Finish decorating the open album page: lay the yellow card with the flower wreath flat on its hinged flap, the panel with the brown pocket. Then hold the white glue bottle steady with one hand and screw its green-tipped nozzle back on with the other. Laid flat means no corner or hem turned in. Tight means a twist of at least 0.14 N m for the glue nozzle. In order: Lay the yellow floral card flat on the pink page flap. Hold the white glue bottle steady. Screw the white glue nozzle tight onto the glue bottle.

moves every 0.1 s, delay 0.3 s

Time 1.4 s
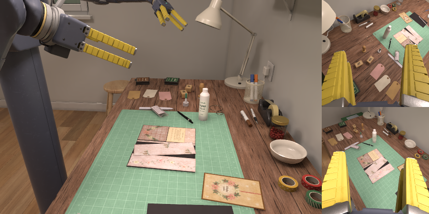C525 R469529388559546566572507431110e387571331 L512534546549557434435474429110e408501626

hold
R504501501502497496500
R511503502505492490500
R520505502512487482500
R528506501518485474500e500535554
R536506499526488469500e509539571
R542507496533494467497e521535583
R547509490537504471500e528528591
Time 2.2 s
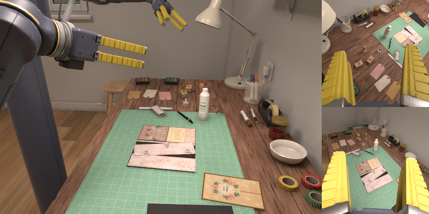C525 R475530388556527579581500442110e385577338 L512533546549557434435474429110e408501626

R550512484538513479500e532519595
R551517481536521489500e531509595
R553521478533526498500e529500592
R542519482525523504500e517497565
R521510491513512504500e498500521
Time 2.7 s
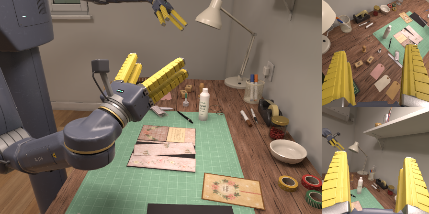C525 R498536383554451569577496437107e396593380 L513534546549558434435474429110e408501626

Re485504487
Re481505473
Re482504471
R500500500500501500497e484502471
R514511494505508507500e490502495
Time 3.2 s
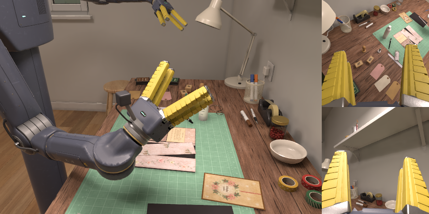C525 R512542377569437536559519422107e401594403 L513533546549557434435474429110e408501626

R533526486512518516500e501501527
R532524488512518515500e503500526
R516512493e496501500
R503502497502503502500e490501479
Re489501473
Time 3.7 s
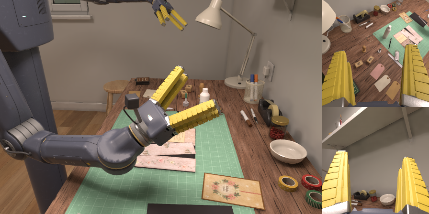C525 R520548374581445519543534416104e395595398 L513534546549557434435474429110e408501626

Re490500474
Re492499475
Re493498476
Re494498477
Re495497479
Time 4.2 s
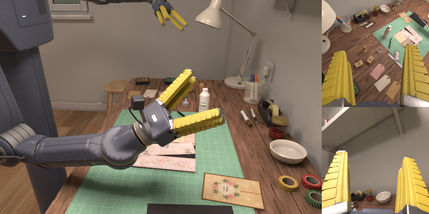C525 R522549373584447513537538415104e391595388 L513533546549557434435474429110e408501626

R506507498501503505500
R519520494503509515500
R529530491505514523500
R530532490504514525500
R526532491502512527500
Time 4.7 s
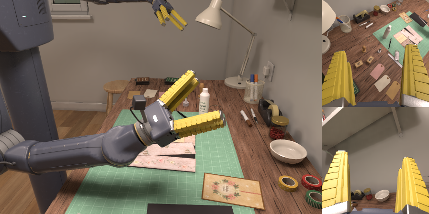C525 R524552372587452510532541415104e389594380 L513533546549557434435474429110e408501626

R524533492500510528500e518485458
R522536494498507531500e526482461
R522539498496504534500e534476460
R521540497494502537500e542471462
R519542497493498540500e549468469
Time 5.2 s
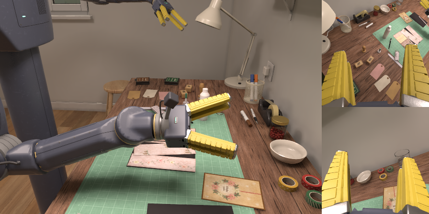C525 R539569368599496488491550414104e395590368 L513533546549557434435474429110e408501626

R517542499492494542500e555465479
R514540500491491542500e557464488
R511536501491488539500e556465498
R507528501494487533500
R504519501496490524500
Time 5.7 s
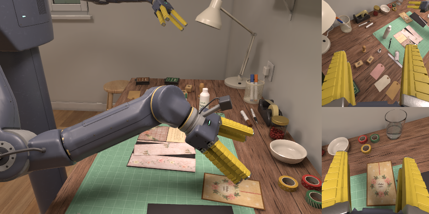C525 R549591367581557486468521408104e417576353 L512533546549558434435474429110e408501626

R502510501498494514500
hold
R500501500500499502500
hold
hold
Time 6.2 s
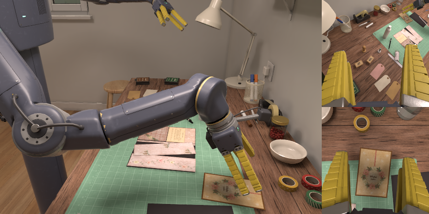C525 R552602368551585490480500402104e438563354 L513534546549558434435474429110e408501626

R507508498
R514517496
R518524495
R517526495
R513523496
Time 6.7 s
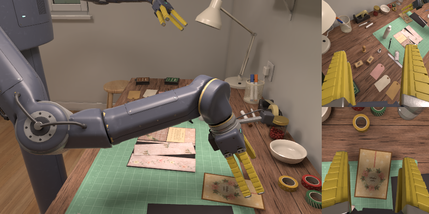C525 R554604367550586490480500402104e440562355 L512533546549557434435474429110e408501626

R507518499
R502510500
hold
hold
R500502499500500500490
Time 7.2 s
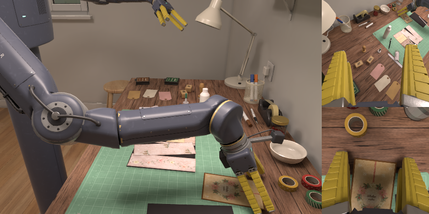C525 R560615366550586490481500402104e446559360 L512533546549557434435474429110e408501626

R500502499500500500490
R500502499500500500490
hold
R500502500500500500486
R500503500
hold
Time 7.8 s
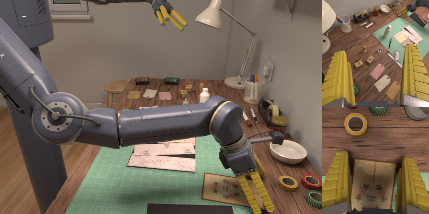C525 R560615366550586490481500402102e446559360 L512533546549557434435474429110e408501626

hold
hold
hold
R500503499500500500492
hold
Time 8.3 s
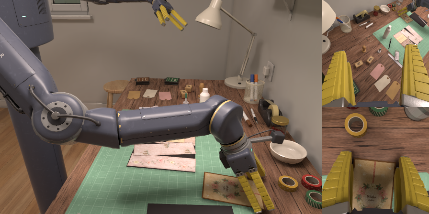C525 R560615366550586490481500402093e446559360 L512533546549557434435474429110e408501626

hold
hold
R499493500
R499481500
R496469500
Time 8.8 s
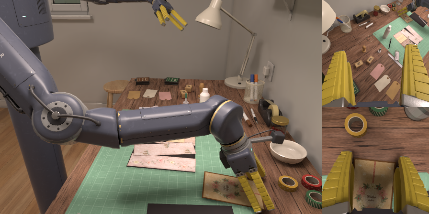C525 R560615366550586490481500402092e446559360 L512533546549557434435474429110e408501626

R493463501500500500500e496499492
R487457503
R480455504
R471457505
R464460508
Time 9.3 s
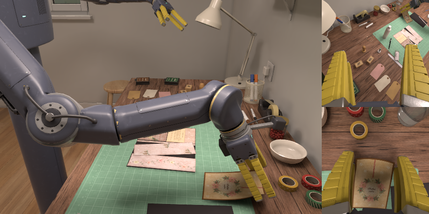C525 R559603366550586490481500402087e444558357 L513533546549557434435474429110e408501626

R461462510e484507489
R462465514
R464477525
R465489537500499502500
R465497544500498503500e494515516
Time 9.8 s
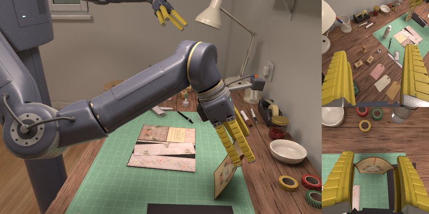C525 R543581369551585490481500402087e437561349 L513533546549557434434474429110e408501626

R465500545e495517520
R466501546501499502500e495517522
R466501547501498502500e496516524
R466500546500498502500e497515526
R466501546500498502500e498513525
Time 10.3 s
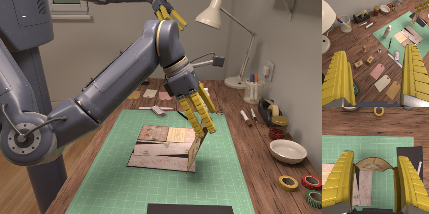C525 R524575387550586491482500402087e432567353 L512534546549557434435474429110e408501626

R466500546500498502500e505502511
R466500546e515487495
R466500545501499502500e525475486
R466501546501498503500e533467487
R466501545501498503500e540460491
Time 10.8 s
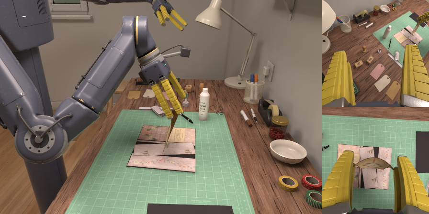C525 R506575411548587493486500401087e431573364 L513534546549557434435474429110e408501626

R466501543501498503500e544456498
R472501535e539460504
R479500525e529469508
R488500514e516483506
hold
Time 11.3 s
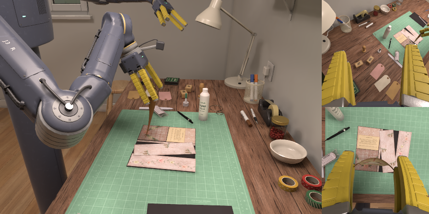C525 R487575436547588494489500401087e452552360 L513534546549558434435474429110e408501626

hold
R500500500500499501500
hold
hold
hold
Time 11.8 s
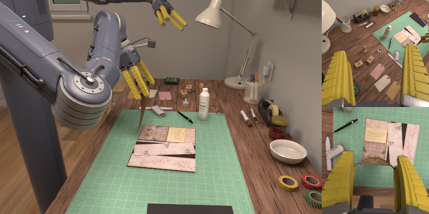C525 R483575441546589495489500401087e456548362 L513533546549557434435474429110e408501626

hold
hold
hold
hold
hold
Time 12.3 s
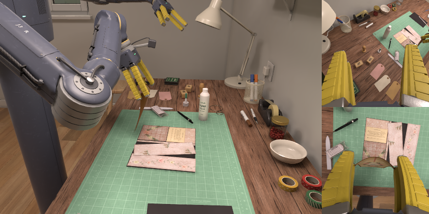C525 R483575441545589495490500401087e456548362 L513534546549557434435474429110e408501626

hold
hold
hold
hold
hold
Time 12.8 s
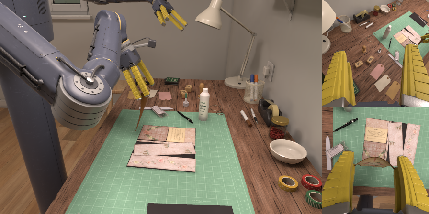C525 R483575441545589495490500401087e456548362 L513534546549557434435474429110e408501626

hold
R508509499e496505498
R517517498e492509497
R526518497
R531513496
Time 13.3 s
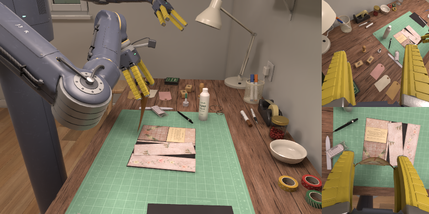C525 R483575441545589495490500401087e455549362 L513533546549557434435474429110e408501626

R535513496
R538516496
R539521496
R539526495
R535533496
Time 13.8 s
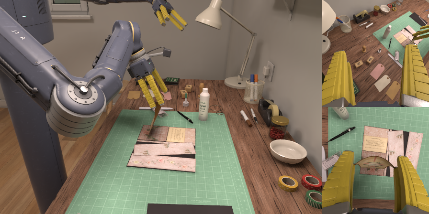C525 R497583439545589495489499401087e452553361 L513533546549557434435474429110e408501626

R530537497501500499503
R522538498
R516536498500500499513
R510529499
R505520500500500499520
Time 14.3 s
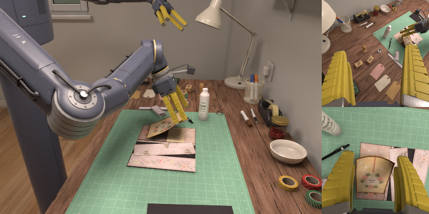C525 R517600437544590495489500401087e450557365 L513534546549557434435474429110e408501626

R501511500
hold
hold
hold
R501486504503495496500e496500492 L502513491503498505500
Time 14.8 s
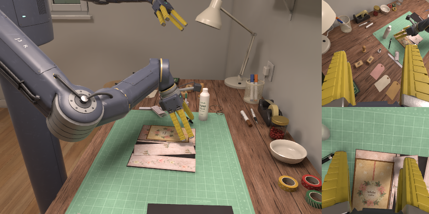C525 R520611437545589494489499401107e449559367 L513533546549557434435474429110e408501626

R502474509506489490490 L504527482506496511481
R504474514508484484500 L506538472509495515500
R505482520509481480479 L508544469512493517461
R505490523509480477500 L509547467514492518500
R505495523509480475469 L508546467514491518460
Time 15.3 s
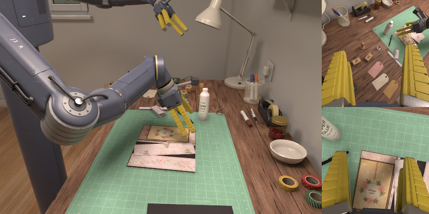C525 R521604439553584504499505400107e448559363 L514541541545566439440472425110e412506624

R504497523509480473500 L508546468514490517460
R503497521508481472484 L508547467515490516465
R502496520508482472500e467527500 L508548466515490516500
R502495519508484472500e457539513 L508549465516489516500
R501496514506487476500e457539520 L508549465517489516500
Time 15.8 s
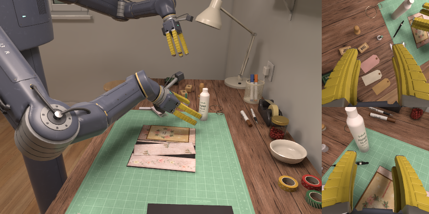C525 R524600451576553538538512408076e439561353 L518565524527589463461475411065e438521609

R499498508504491482500e465531521 L507547467517489514500
R499499504503495489500e479519515 L506538473514491511500
Re490509507 L504526481510494507500
L502513491505497503500
L500504497502499501500
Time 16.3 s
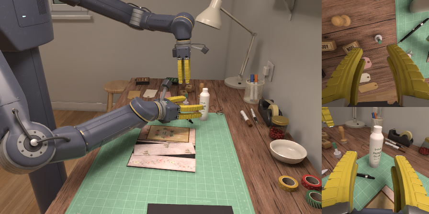C525 R524597458579516560560501420076e422576358 L522591507505600493484494401051e464529581

hold
hold
R510502507500500500495 L500514500499500500497
R520504514500500500490 L501528501499500500495
R527505520 L501539500500500500500
